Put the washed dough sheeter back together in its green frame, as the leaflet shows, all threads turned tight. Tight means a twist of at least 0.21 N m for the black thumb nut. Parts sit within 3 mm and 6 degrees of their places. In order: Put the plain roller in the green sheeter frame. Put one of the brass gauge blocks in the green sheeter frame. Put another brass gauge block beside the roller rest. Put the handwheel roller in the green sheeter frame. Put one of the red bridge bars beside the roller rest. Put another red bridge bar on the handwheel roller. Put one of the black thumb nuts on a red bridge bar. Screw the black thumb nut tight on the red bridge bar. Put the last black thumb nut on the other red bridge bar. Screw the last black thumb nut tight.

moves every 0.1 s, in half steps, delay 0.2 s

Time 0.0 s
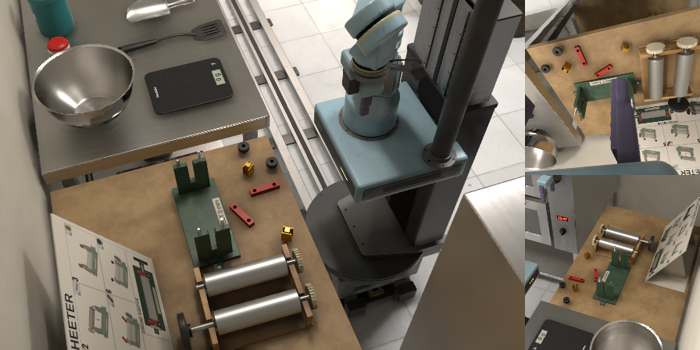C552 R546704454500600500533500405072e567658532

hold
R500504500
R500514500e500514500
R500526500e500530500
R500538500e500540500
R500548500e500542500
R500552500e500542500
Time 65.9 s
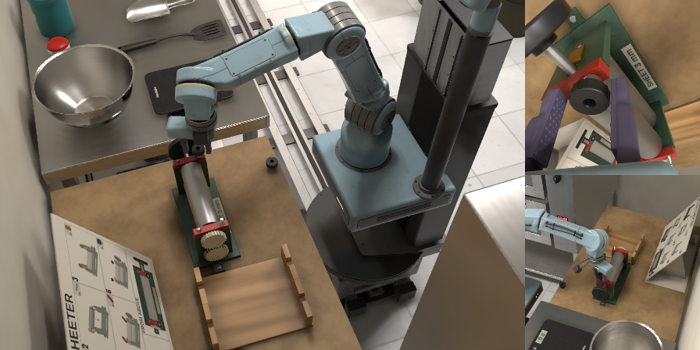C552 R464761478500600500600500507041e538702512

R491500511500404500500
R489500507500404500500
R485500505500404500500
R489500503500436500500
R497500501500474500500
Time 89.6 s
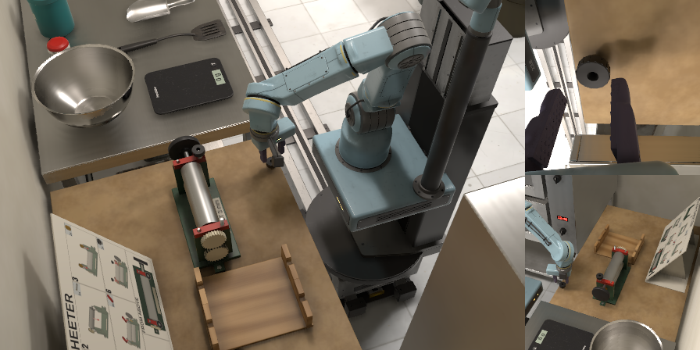C552 R498786492500600499417500445041e571701501

R498510499
R499528497503500499500
R501536498
R504530500
R505518503
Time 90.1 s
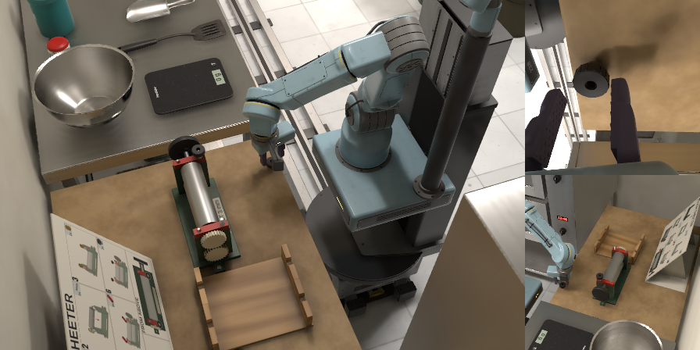C552 R498791492500600501417501445041e570702499

hold
hold
R500500500500500500479
hold
hold
hold
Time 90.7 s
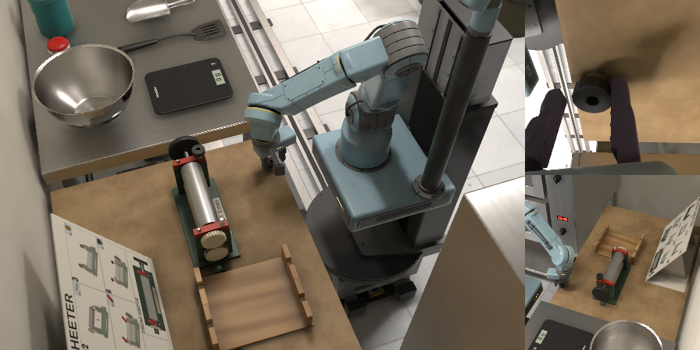C552 R499794492500600501417501445041e570703497

hold
hold
hold
hold
R497482493500488500500
R494464487500474500500
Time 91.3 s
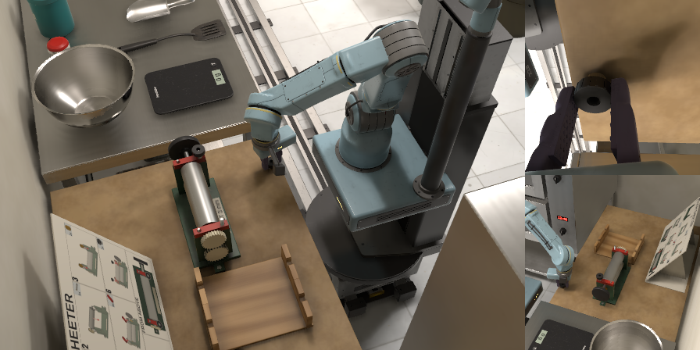C552 R499794492500600501417501445029e570703497

R490460478500454500500
R487464467500434500500
R486468461500424500500
R486470461498424499500e479494520
R486472461498424499500e482498510
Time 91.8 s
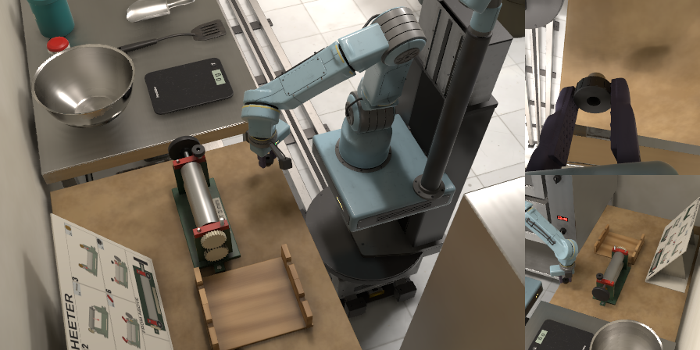C552 R496786487500600501440501420029e568700505

R486474461500424500500
R486474461499424502500
R486474461498424499500
R486474461498422499500
R486476461500422500500
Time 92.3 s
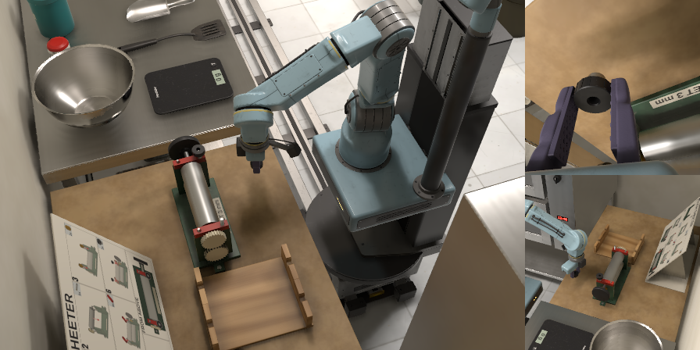C552 R492778476500600501510501400029e562699508

R486476461500424500500
R486476461500424500500e484508484
R486476461497422501500e484508484
R486476461497422501500
R485478463500424500500
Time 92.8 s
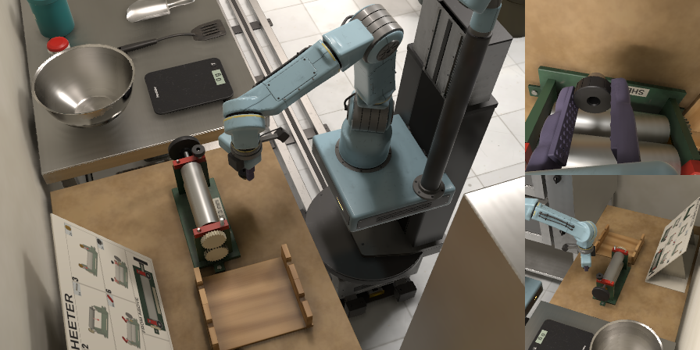C552 R488771466500600501575500433029e557700505

R486476461500422500500
R486476461500422500500
R485478463498424499500
R486478461498424499500
R485478463499422502500
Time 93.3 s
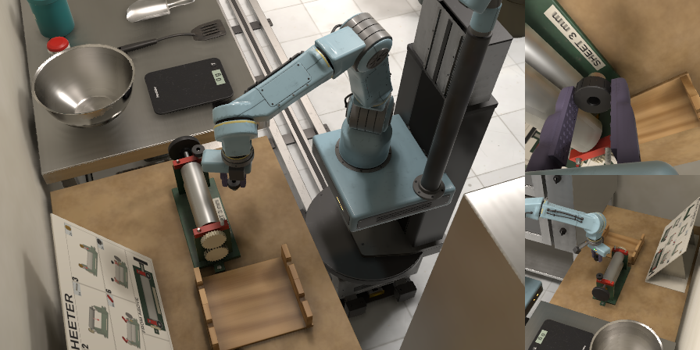C552 R484764454500600501600500510029e549704501

R486480461499424502500e477516479
R486480461498424499500e475518476
R486482461498422499500
R485482463500422500500
R485484463500424500500
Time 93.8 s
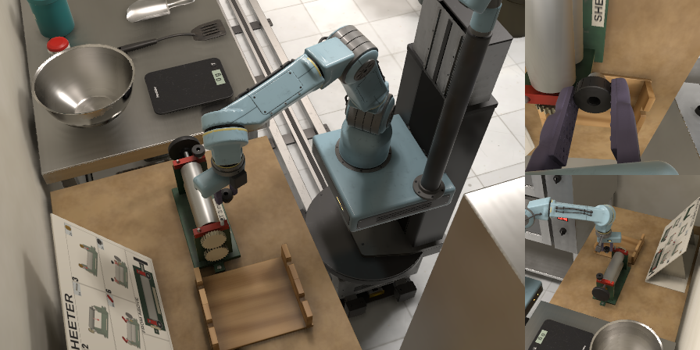C552 R480759444500600500572500569029e543707497

R485490463500426500500
R489498472498442499500
R493504480498458499500
R497504489500478500500
hold
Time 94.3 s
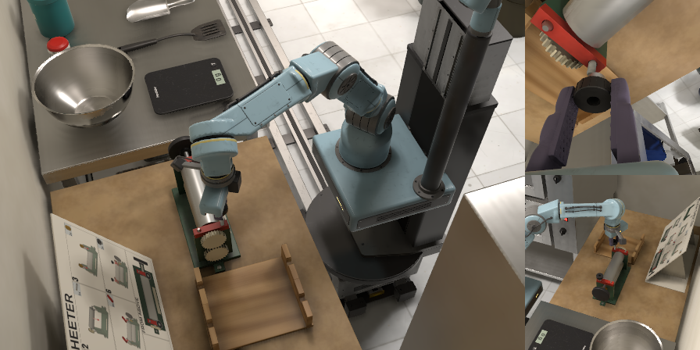C552 R476755435500600500512500599029e534713492

R500500500
hold
R500502500
R500508500
R502512501498500499500
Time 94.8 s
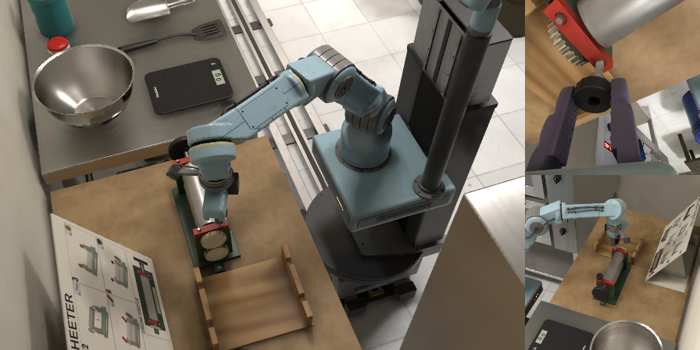C552 R476756433500600500503500600029e533714491

R501516503
R499516502
R500516500
R500514500
R500508500499500502500
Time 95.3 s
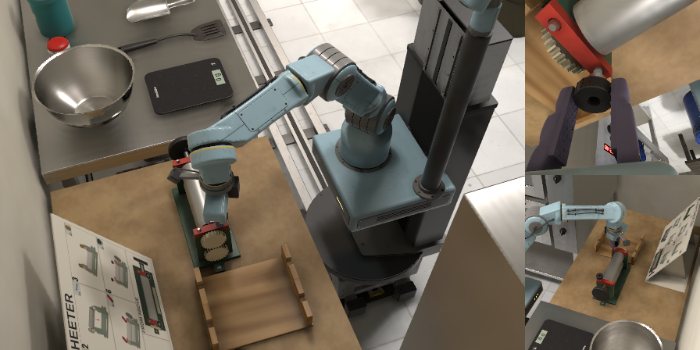C552 R476760434501600499503501600029e533714491

hold
hold
R504502498500542500500e513502489
R508502498500586500500
R510502494500602500500
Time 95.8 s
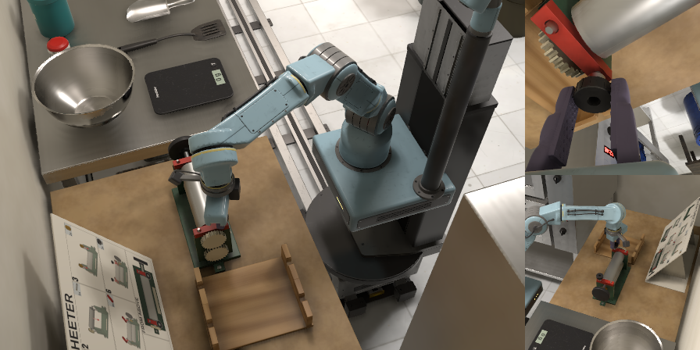C552 R476761434501600499507501600029e533713492

R509502493500602500500
R507502492500604500500
R506502490500606500500e523510474
R503502488500606500500e520514470
R500502488500610500500e516516470
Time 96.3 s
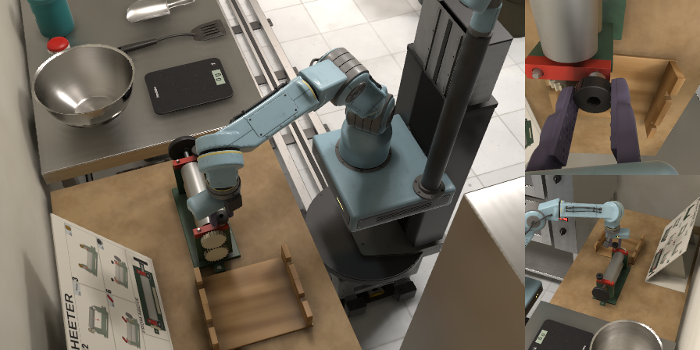C552 R479761432500600499586501551029e539714488

R498502487500612500500e512520468
R496502488500612500500e509522466
R493502489500612500500e506524466
R489502491501616498500e502528466
R488502493501618498500e499532467
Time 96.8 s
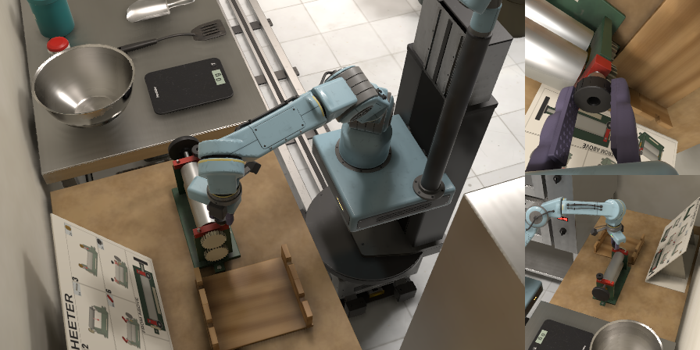C552 R479761428498600499587501451029e543718480

R486502496500620500500e496532467
R485502498500618500500e495534469
R485502502500620500500e494534471
R485502505500618500500e495532474
R486504508500618500500e496530475
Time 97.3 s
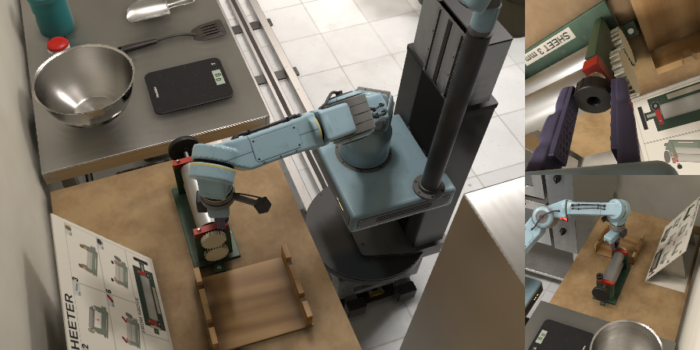C552 R476761426499600501495501400029e543727471

R488504509500616500500e496530475
R490504513500618500500e498532476
R492504514500620500500e501534475
R495504516500618500500e502534473
R498504515500618500500e504536474
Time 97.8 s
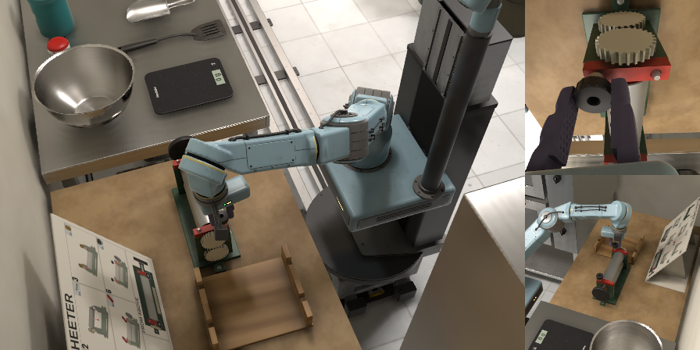C552 R473761429500600501408500462029e542735464

R502504515500618500500e506538474
R503504514500616500500e504538474
R507504511500618500500e503538476
R508504510500618500500e503536479
R510504506500614500500
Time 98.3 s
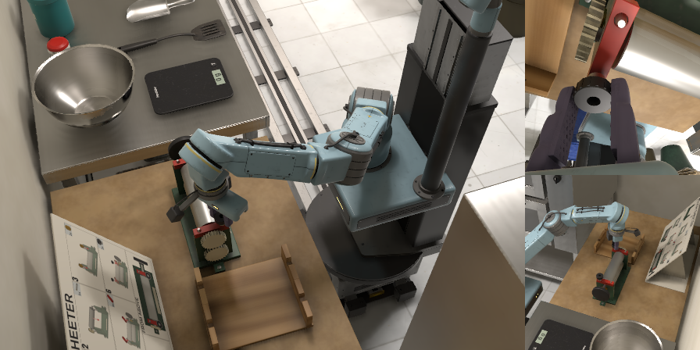C552 R473761432500600500425500566029e542744457

R510504503500606500512
R507504504500570500500
R501504505500528500500
R498500503500478500500e505484508
R490500501500430500500
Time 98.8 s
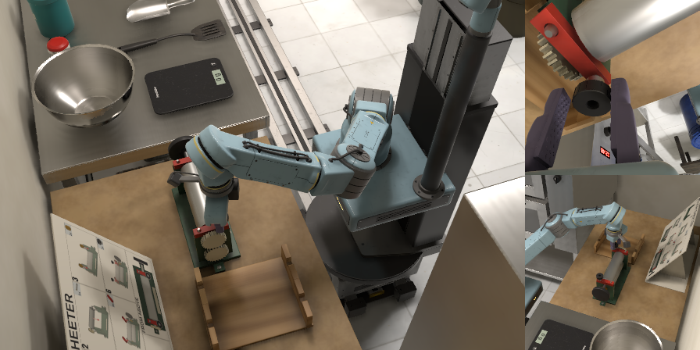C552 R476761434500600499501501600041e544751454

R486498496500404500500
R484500493500392500500
R487498490499386502500
R489498487499384502500
R493498484500384500500
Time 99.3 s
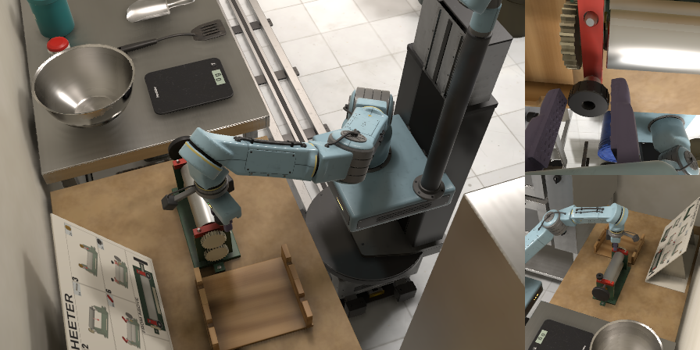C552 R473761433500600500432500573041e543744458

R497500482500384500500
R501498482500384500500e490476520
R504498481500384500500
R507500484500384500500
R513500487500384500500
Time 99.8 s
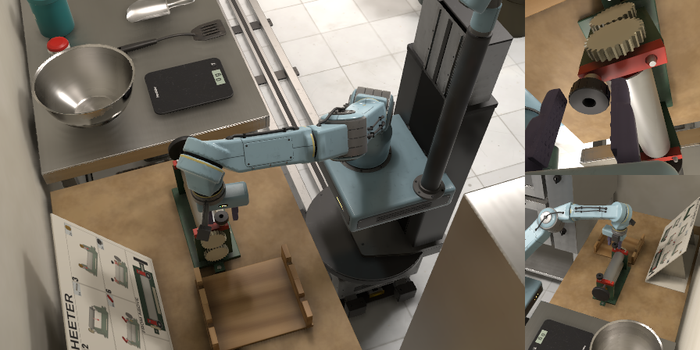C552 R471761429500600501405500470041e541734465

R515500490500384500500
R516500493500384500500e507476520
R518498497500382500500e508476521
R518500501500384500500e508472526
R518498506500384500500e505470531
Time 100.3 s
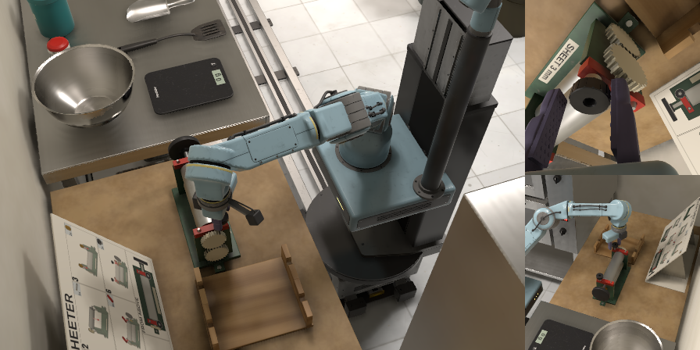C552 R475761426499600500485500401041e541727471

R515500509500384500500e504470533
R513500510500384500500e502472532
R511498513500386500500e499474532
R507500516500390500500e497476533
R504500516499392502500e494478534
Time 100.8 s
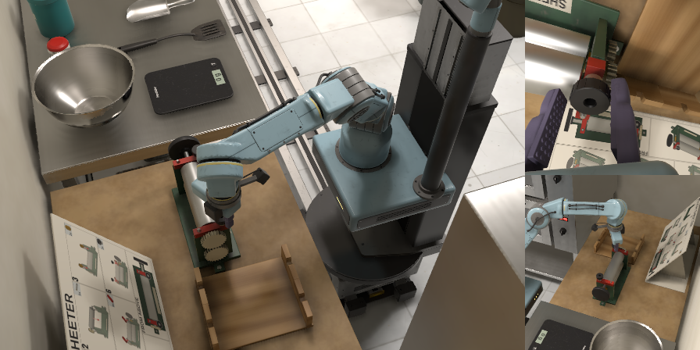C552 R479761428500600500583500444041e542719479

R500498516499394502500e491482532
R497498517500394500500e486486527
R495500516500394500500e486488524
R490500513500394500500
R488500512500396500500
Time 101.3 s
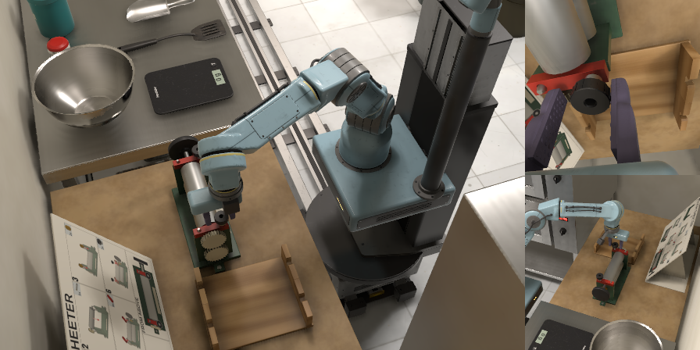C552 R480761432500600500591500542041e539714488

R486500508500398500500
R487500502500400500500
R487500499500412500500
R491500499500452500500
R497500501500486500500
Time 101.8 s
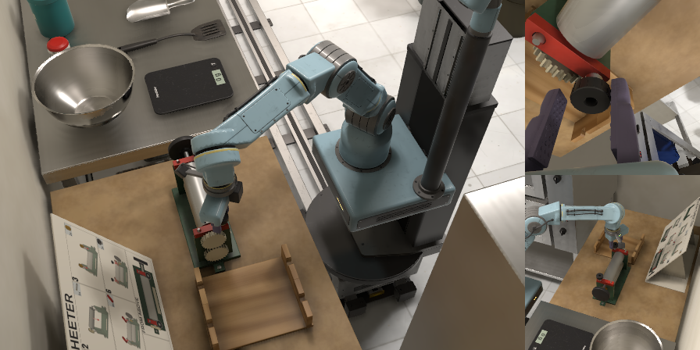C552 R476761434500600500516500599041e533713493

hold
hold
R499500497500500500479
R500500496500508500500
R505500496500544500500
R511500497500582500500e522498487
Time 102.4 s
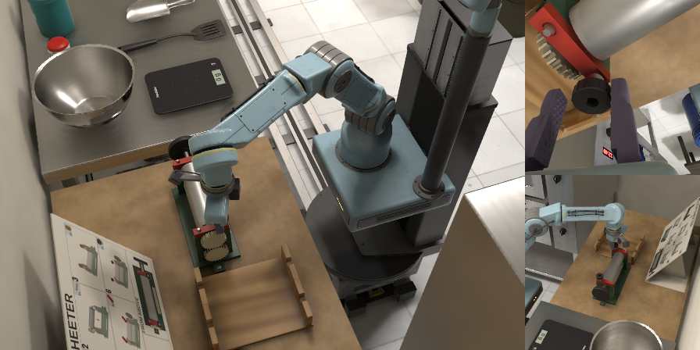C552 R476761434500600500502500600038e532714493

R512500495500600500500e526498483
R511500493500602500500e522500483
R508500491500602500500e519504483
R507500488500606500500e517508480
R505500487500606500500e516510477
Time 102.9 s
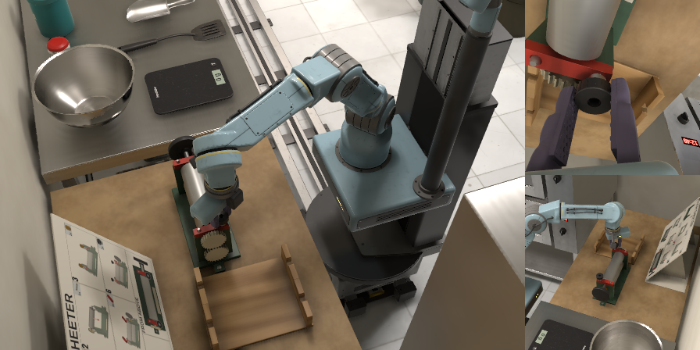C552 R478761433500600500567500574029e536713490

R501500487500606500500e514512476
R499500486500608500500e512516472
R497500486500608500500e509518473
R494500487500610500500e506522471
R490500489500612500500e504524470
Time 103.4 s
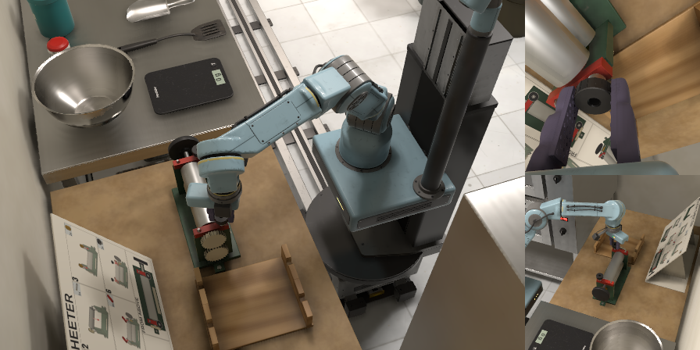C552 R479761430500600500598500482029e540716483

R487500490500614500500e502526469
R485500494500618500500e500526469
R483500497500618500500e499528471
R484500500500618500500e499528471
R484502504500618500500e499528474
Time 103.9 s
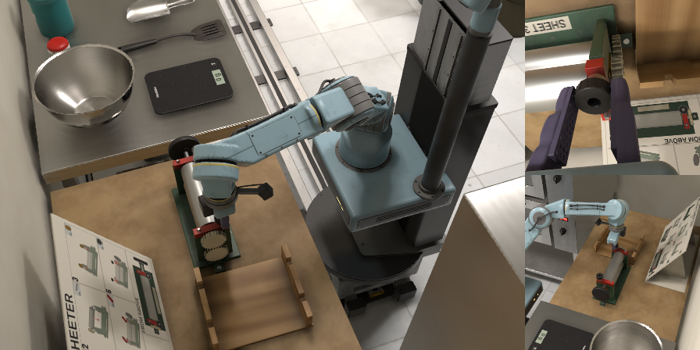C552 R477761427500600500529500404029e542723475

R484502507500618500500e501526475
R485502510500618500500e501526475
R488502512500618500500e504526477
R491502515500616500500e505528475
R495502516500616500500e508530475
